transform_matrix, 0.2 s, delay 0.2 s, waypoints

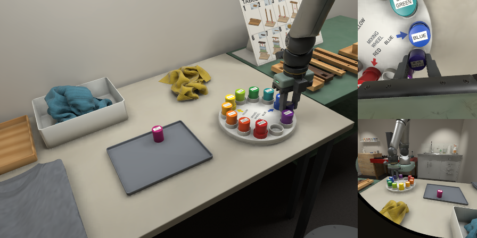R 79 -359 818, 0 0 -100, -98 18 0, 33. Base. Camera 715 156 1361, -34 -73 -60, -87 48 -9
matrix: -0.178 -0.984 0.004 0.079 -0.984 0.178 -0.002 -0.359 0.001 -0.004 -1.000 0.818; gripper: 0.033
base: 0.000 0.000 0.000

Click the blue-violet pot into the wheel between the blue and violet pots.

matrix: -0.177 -0.984 0.006 0.079 -0.984 0.177 0.000 -0.359 -0.001 -0.005 -1.000 0.822; gripper: 0.000
